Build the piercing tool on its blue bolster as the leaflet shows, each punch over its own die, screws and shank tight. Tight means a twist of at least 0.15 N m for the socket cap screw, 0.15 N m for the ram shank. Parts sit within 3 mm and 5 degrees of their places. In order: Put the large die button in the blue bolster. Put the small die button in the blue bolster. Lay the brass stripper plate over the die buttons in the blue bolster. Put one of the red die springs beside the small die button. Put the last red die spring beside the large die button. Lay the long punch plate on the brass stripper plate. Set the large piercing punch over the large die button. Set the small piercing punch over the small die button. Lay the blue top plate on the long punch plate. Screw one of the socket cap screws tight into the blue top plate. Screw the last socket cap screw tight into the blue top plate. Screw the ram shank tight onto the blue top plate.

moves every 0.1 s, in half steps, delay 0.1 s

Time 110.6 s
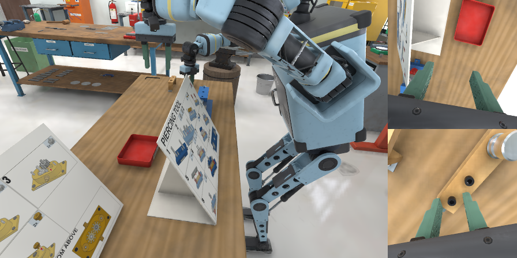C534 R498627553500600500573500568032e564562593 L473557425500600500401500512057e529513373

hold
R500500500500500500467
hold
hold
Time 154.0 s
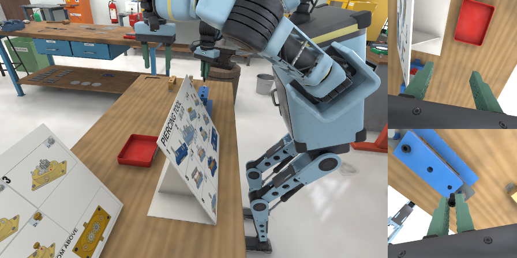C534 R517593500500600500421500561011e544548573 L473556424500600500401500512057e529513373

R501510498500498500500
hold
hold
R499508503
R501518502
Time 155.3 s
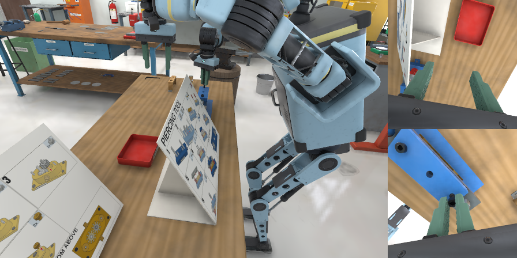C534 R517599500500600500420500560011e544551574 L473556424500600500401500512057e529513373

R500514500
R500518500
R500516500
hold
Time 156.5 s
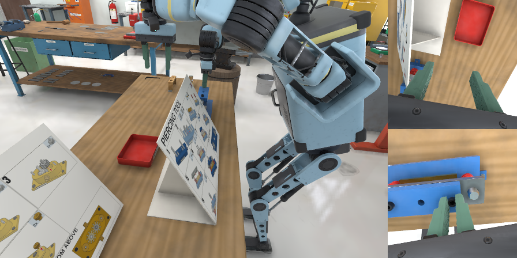C534 R517603500500600500521500598011e544552574 L473557424500600500401500512057e529514373

R500504500500608500500
R501504502500606500500e502496501
R501504502500606500500
R501504502499608498500
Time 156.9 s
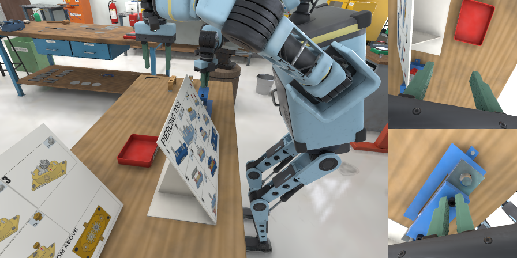C534 R517603500500600500585500553011e544551574 L473556424500600500401500512057e529513373

R500504500499608498500
R502504499500608500500e501496502
R503504501500608500500
R503504501500608500500
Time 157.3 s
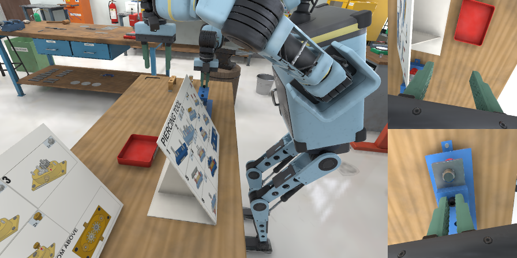C534 R517603500500600500599500485011e544551574 L473557425500600500401500512057e529513373

R501504502499608498500
R500504500499608498500e501496502
R502504499500608500500
R500504500500610500500
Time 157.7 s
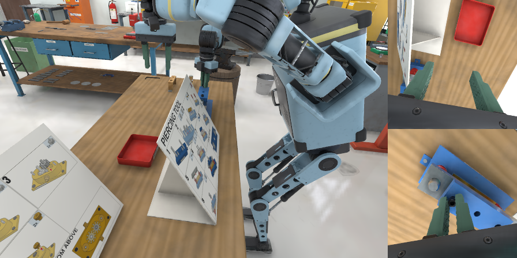C534 R517603500500600500558500418011e544551574 L473556424500600500401500512057e529513373

R501504502499608498500
R501504502499608498500e500496500
R501504502499608498500
R502502499499608498500
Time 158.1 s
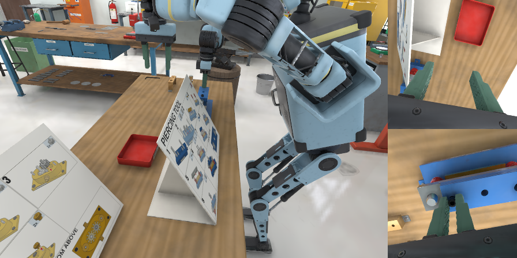C534 R517603500500600500471500404011e544550574 L473557424500600500401500512057e529513373

R502502499499608498500
R502502499499608498500
R502502499499608498500e500494500
R503502501500608500500
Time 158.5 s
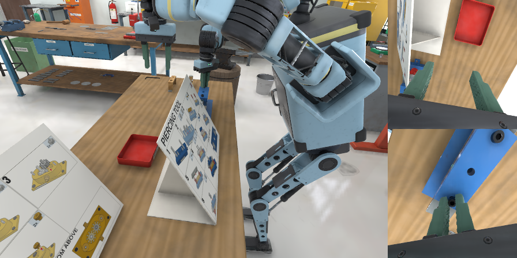C534 R517603500500600500415500447011e544550574 L473556424500600500401500512057e529513373

R502502499500600500500
R500502500499562498500
hold
hold
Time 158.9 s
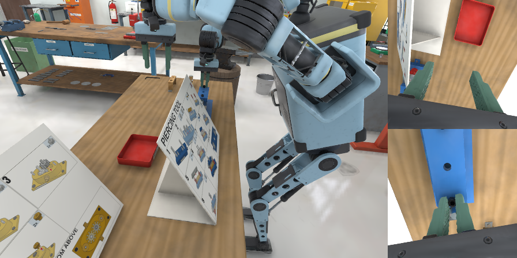C534 R517603500500600500400500502011e544549574 L473556424500600500401500512057e529513373

hold
R502502499500500500510
R502502499500500500509
hold
hold
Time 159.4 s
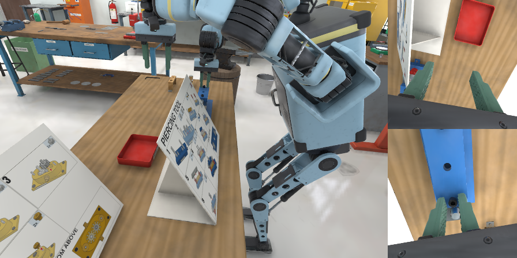C534 R517603500500600500400500502020e544550574 L473557424500600500401500512057e529513373

R500500500500474500500
R500500500500430500500
R498500501500400500500e500498500
R498500501500390500500
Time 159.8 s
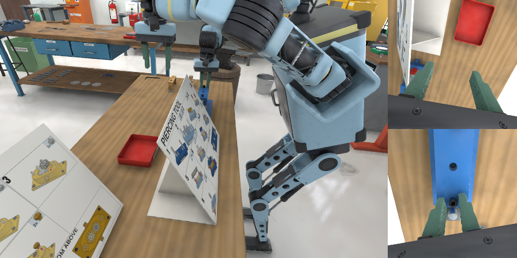C534 R517603500500600500402500478020e544550574 L473556424500600500401500512057e529513373

R500500500501390502500
R500500500501390502500
R501500502500390500500
R500500500500390500500e500498500
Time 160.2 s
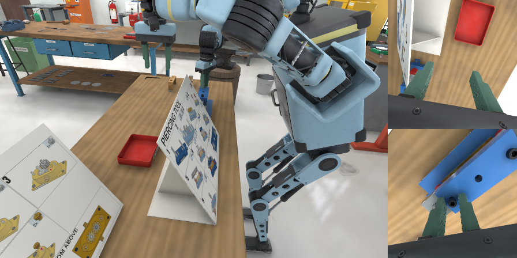C534 R517603500500600500450500413020e544551574 L473556424500600500401500512057e529513373

R500500500501390502500
R500498500501392502500
R500500500500390500500
R500500500500390500500
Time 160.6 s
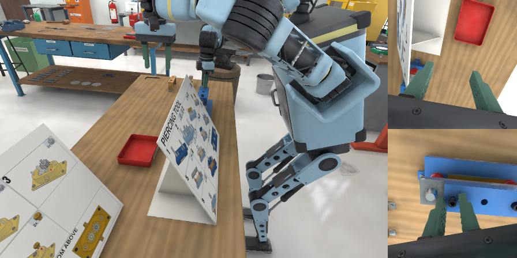C534 R517603500500600500540500408020e544551574 L473556424500600500401500512057e529513373

R500500500500390500500e500496500
R500500500501390502500
R500500500501390502500
R500500500500392500500
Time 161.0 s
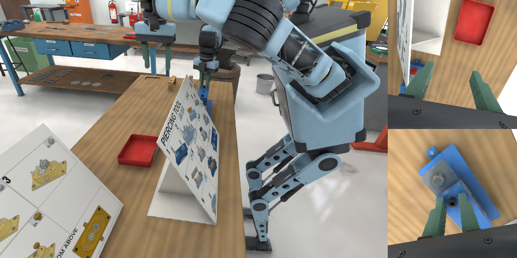C534 R517603500500600500591500459020e544551574 L473556424500600500401500512057e529513373

R500500500500390500500
R500500500500390500500
R500500500500390500500e500496500
R500500500500390500500
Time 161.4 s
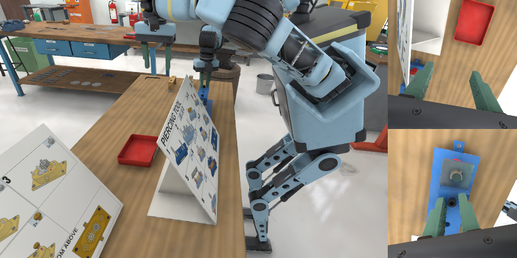C534 R517603500500600500592500539020e544552574 L473556424500600500401500512057e529513373

R500500500501390502500
R500500500501390502500
R500500500500390500500
R500500500502388499500e499496498
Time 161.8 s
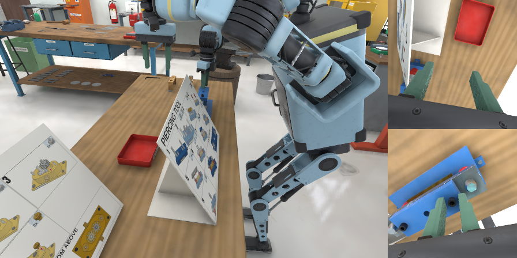C534 R517603500500600500534500594020e544552574 L473556424500600500401500512057e529513373

R500500500502388499500
R500500500500390500500
R500502500500390500500
R500498500501392502500
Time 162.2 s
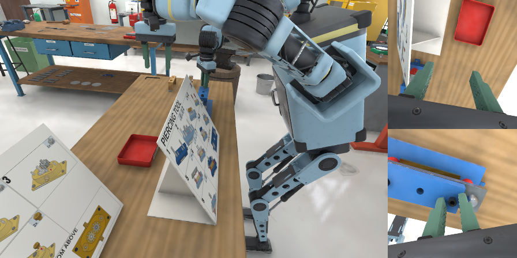C534 R517603500500600500443500582020e544553574 L473557424500600500401500512057e529513373

R500498500500414500500
R500500500500458500500
hold
hold
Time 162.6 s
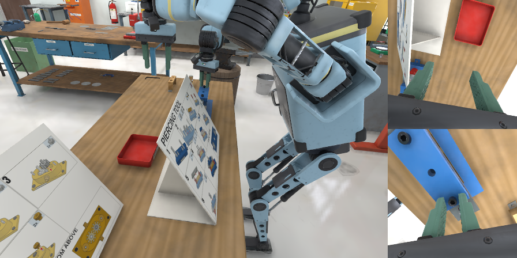C534 R517603500500600500411500546020e544553574 L473557424500600500401500512057e529513373

R500500500500502500480
hold
R500500500500500500500
hold
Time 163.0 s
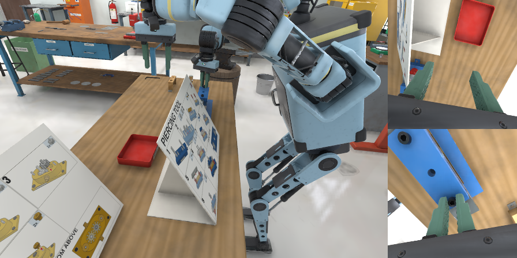C534 R517603500500600500411500546012e544553574 L473557424500600500401500512057e529513373

hold
hold
R500500500500546500500e500492500
R500500500500592500500
R500500500500608500500
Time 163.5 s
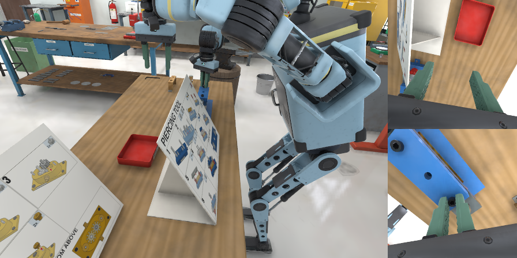C534 R517603500500600500424500565012e544553574 L473556424500600500401500512057e529513373

R500500500500610500500
R500500500500610500500e501494502
R500500500500610500500
R500500500500610500500
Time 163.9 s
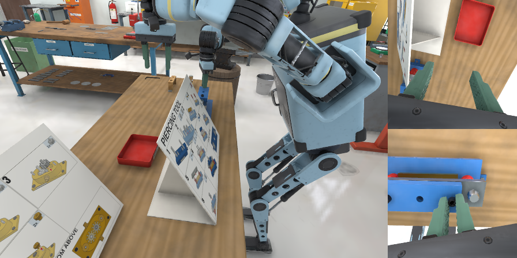C534 R517603500500600500498500600012e544552574 L473557424500600500401500512057e529513373

R500500500498610501500
R500500500498610501500e500496500
R501500502499610498500
R501500502499610498500
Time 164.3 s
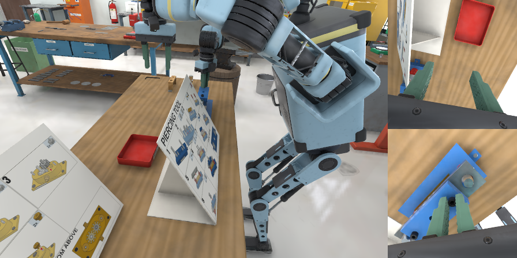C534 R517603500500600500572500570012e544552574 L473557424500600500401500512057e529513373

R501500502500610500500
R501500502500610500500e499494498
R501500502500610500500
R501500502500610500500
